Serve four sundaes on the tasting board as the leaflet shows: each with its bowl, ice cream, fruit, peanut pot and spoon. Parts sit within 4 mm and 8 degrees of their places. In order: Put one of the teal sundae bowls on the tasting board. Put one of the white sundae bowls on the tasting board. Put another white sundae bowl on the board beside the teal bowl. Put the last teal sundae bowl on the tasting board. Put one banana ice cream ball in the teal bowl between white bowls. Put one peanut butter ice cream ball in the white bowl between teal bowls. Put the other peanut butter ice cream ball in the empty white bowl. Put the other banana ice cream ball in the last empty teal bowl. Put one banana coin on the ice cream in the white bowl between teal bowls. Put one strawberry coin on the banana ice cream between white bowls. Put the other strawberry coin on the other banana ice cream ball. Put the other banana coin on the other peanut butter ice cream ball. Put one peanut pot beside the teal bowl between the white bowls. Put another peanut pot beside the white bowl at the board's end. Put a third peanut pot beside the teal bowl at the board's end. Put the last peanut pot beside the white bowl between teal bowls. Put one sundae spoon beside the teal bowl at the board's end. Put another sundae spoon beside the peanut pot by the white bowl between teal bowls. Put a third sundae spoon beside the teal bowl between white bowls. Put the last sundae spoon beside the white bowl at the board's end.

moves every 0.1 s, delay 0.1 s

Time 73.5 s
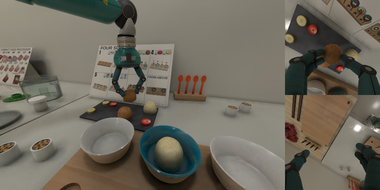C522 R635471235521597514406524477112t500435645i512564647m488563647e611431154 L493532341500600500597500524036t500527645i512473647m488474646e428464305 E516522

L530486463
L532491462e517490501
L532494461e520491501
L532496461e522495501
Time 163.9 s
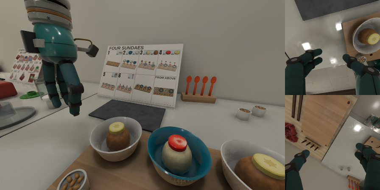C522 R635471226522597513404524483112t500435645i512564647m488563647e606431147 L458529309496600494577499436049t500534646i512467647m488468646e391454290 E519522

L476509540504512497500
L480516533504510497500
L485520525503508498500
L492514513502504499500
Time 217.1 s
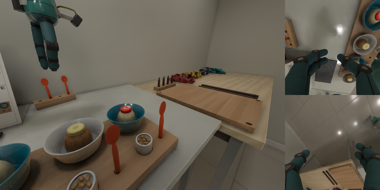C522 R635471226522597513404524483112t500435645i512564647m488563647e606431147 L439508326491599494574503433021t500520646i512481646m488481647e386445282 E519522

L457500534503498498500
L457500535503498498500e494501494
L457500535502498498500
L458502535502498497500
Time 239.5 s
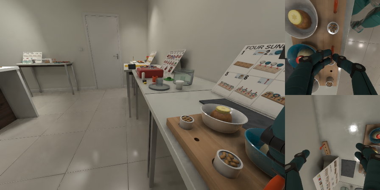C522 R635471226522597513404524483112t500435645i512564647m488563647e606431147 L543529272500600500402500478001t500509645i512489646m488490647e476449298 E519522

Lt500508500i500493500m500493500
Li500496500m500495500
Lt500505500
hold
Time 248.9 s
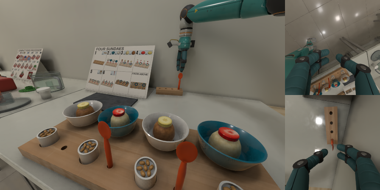C522 R555520393500600500517500599021t500480646i512519647m488519646e590469327 L402480201492598520434480573015t500517645i512484646m488484647e414454122 E460522

L488494488500482500500
L488495487501482501500
L487495487501481501500
L487494488500482501500
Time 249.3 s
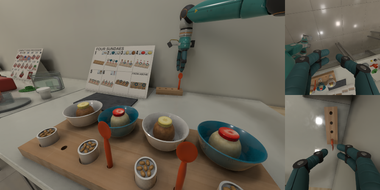C522 R555520393500600500517500599021t500480646i512519647m488519646e590469327 L396477194486597518415479548015t500517645i512484646m488484647e416456119 E460522

L488494488500482501500e499504500
L488494488500482501500
L487494488500482501500
L487495488500482500500
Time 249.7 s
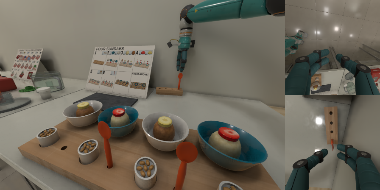C522 R555520393500600500517500599021t500480646i512519647m488519646e590469327 L390475189480597514405477523015t500517645i512484646m488484647e416457119 E460522

L488494488500482501500
L488494488500482501500
L487494487500481501500e503495498
L488495489500483501500e504492498
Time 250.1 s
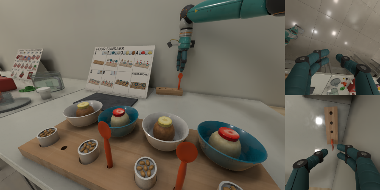C522 R555520393500600500517500599021t500480646i512519647m488519646e590469327 L384472183476597508403477495015t500517645i512484646m488484647e417456118 E460522

L493497493500490501500
hold
hold
hold
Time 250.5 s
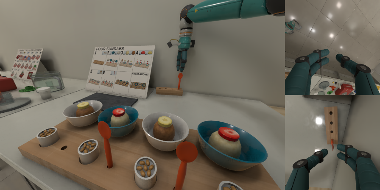C522 R555520393500600500517500599021t500480646i512519647m488519646e590469327 L382471180474597505405476483015t500517645i512484646m488484647e417455118 E460522

hold
hold
R500501500
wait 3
R501509500
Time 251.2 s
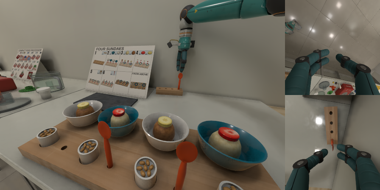C522 R555520393500600500517500599021t500480646i512519647m488519646e590469327 L382471180474597505405476483015t500517645i512484646m488484647e417455118 E460522

R501517500499499499500
R500517500
R500512500
R501509500
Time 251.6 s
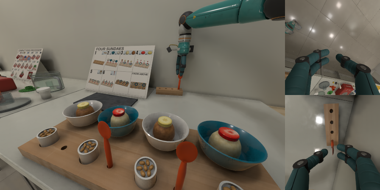C522 R555526393500600499516501599021t500480646i512519647m488519646e590472327 L382471180474597505405476483015t500517645i512484646m488484647e417455118 E460522

R501508500
R500505500
hold
hold
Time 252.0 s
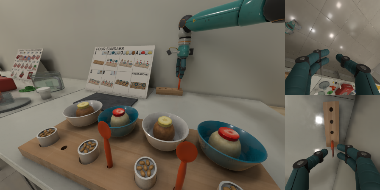C522 R555529393500600499516501599021t500480646i512519647m488519646e590473327 L382471180474597505405476483015t500517645i512484646m488484647e417455118 E460522

hold
Rt500505500i500495500m500496500
hold
Rt500505500i500495500m500496500
Rt500505500i500494500m500495500
Rt500505500i500495500
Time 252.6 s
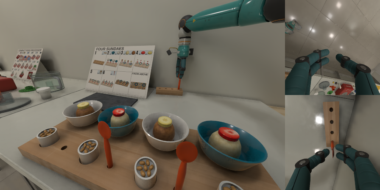C522 R555529393500600499516501599013t500485646i512514647m488515646e590473327 L382471180474597505405476483015t500517645i512484646m488484647e417455118 E460522

Rt500505500i500494500m500495500
Rt500505500i500494500m500495500
Rt500505500i500494500m500495500
Rt500504500m500495500
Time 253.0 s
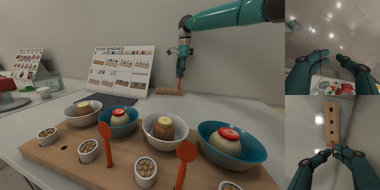C522 R555529393500600499516501599001t500491646i512508647m488510647e590473327 L382471180474597505405476483015t500517645i512484646m488484647e417455118 E460522

Rt500502499i500498499m500499500
R500496500t500508496i500493497m500495498
R500490500t500515492i500488494m500489495
R500485500t500519489i500485492m500485492
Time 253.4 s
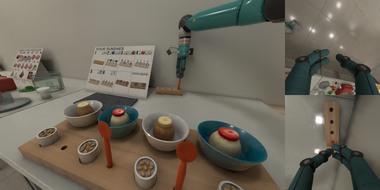C522 R555528393500600499516501599000t500492646i512506647m488509647e590473327 L382471180474597505405476483015t500517645i512484646m488484647e417455118 E460522

R500484500m500486493
R500481500t500518490i500485493m500486493
R500475500
R500477500
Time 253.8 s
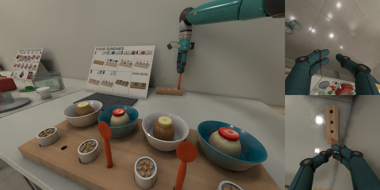C522 R555520393500600499516501599000t500494645i512505646m488508646e590469327 L382471180474597505405476483015t500517645i512484646m488484647e417455118 E460522

R500489500
hold
R500501500
hold
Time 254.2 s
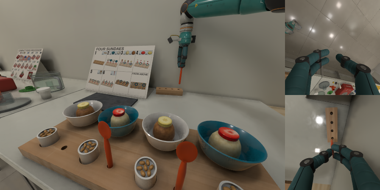C522 R555515393500600499516501599000t500494645i512505647m488508646e589467327 L382471180474597505405476483015t500517645i512484646m488484647e417455118 E460522

R495491495500501500500
R486476486
R478466477501501500500
R473465472501502501500
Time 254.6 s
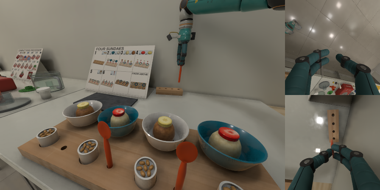C522 R552510390500600499517500599000t500494645i512505647m488508646e590466327 L382471180474597505405476483015t500517645i512484646m488484647e417455118 E460522

R469470468500502501500
R466479466499502500500
R463487463499502500500
R462494462500502500500
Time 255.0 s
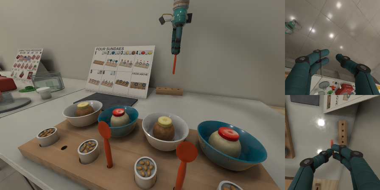C522 R537497374501600501520499598000t500494645i512505647m488508646e590461326 L382471180474597505405476483015t500517645i512484646m488484647e417455118 E460522

R462497461500502501500e492497502
R462499461e489492502
R462500461499501501500e484493504
R462501461499502500500
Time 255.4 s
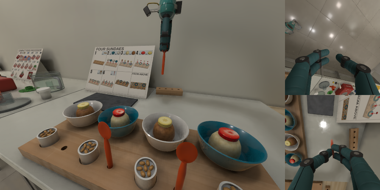C522 R520496357500600501522499598000t500494645i512505647m488508646e585459328 L382471180474597505405475483015t500517645i512484646m488484647e417455118 E460522

R462501461500502500500
R462500461500502501500e475493504 L500499500
R462500461e472490503
R462499460500501501500e468494503
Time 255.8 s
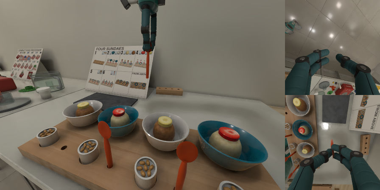C522 R504496339500600501525499597000t500494645i512505647m488508646e573457330 L382471180474597505405476483015t500517645i512484646m488484647e417455118 E460522

R462500461500502500500
R462500461
R461501461499502501500
R462502461500502501500e462489494
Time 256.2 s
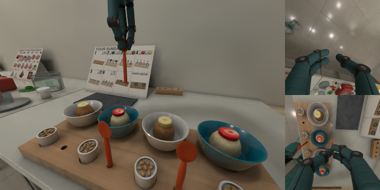C522 R489496324501600502527498596000t500494645i512505647m488508646e560456330 L382471180474597505405475483015t500517645i512484646m488484647e417455118 E460522

R463506461500502501500e462487491
R464511462e460496491
R465520465500501500500
R468528468500502500500
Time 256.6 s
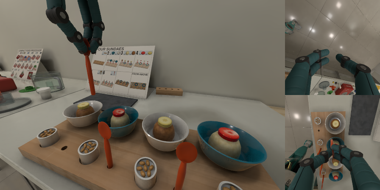C522 R470500305501600502530498596000t500494645i512505647m488508646e538454326 L382471180474597505405476483015t500517645i512484646m488484647e417455118 E460522

R474532473
R481533480500501501500
R489524488
R496511495
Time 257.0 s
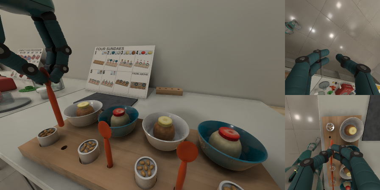C522 R460513294501600502532498595000t500494645i512505647m488508646e527460323 L382471180474597505405476483015t500517645i512484646m488484647e417455118 E460522

hold
R500500500
hold
R501504500
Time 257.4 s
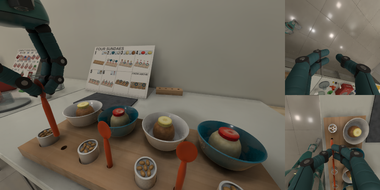C522 R459515294500600502532498595000t500494645i512505647m488508646e527461323 L382471180474597505405476483015t500517645i512484646m488484647e417455118 E460522

R502512500501500499500
R502515500
R501513499
R500511500
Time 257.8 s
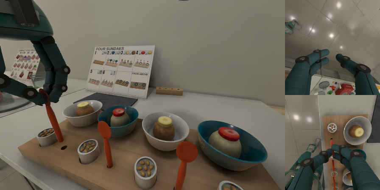C522 R460520293501600503532497595000t500494645i512505647m488508646e527463324 L382471180474597505405476483015t500517645i512484646m488484647e417455118 E460522

R500509500
R500507500
R500505500
R500505500t500517492m500485493
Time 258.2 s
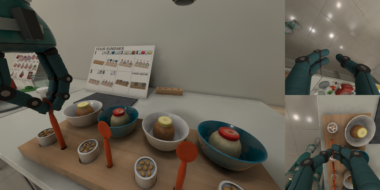C522 R460523294501600503532497595000t500494645i512505647m488508646e527465324 L382471180474597505405476483015t500517645i512484646m488484647e417455118 E460522

R500505500
R500504500
R500502500
hold
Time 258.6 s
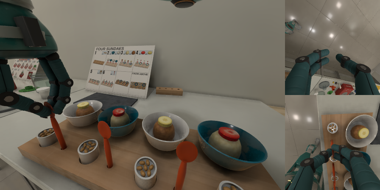C522 R460525293501600503532497595000t500494645i512505647m488508646e527466324 L382471180474597505405476483015t500517645i512484646m488484647e417455118 E460522

hold
R501504500
R501507500
R501508501
R500506500
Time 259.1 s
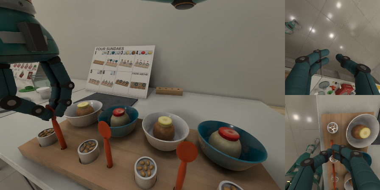C522 R460527294501600503532497595000t500494645i512505647m488508646e527468324 L382471180474597505405476483015t500517645i512484646m488484647e417455118 E460522

R500505500
R500504500
hold
hold
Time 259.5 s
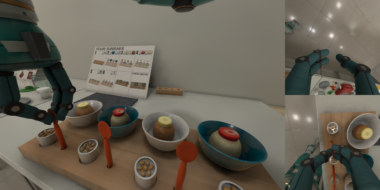C522 R460529294501600503532497595000t500494645i512505647m488508646e527468324 L382471180474597505405476483015t500517645i512484646m488484647e417455118 E460522

Rt500509496i500492497m500492497
Rt500499500i500499500m500499500
Rt500498500i500501500m500501500
Rt500497500i500503500m500503500
Rt500497500i500504500m500504500
Rt500492500i500510500m500509500
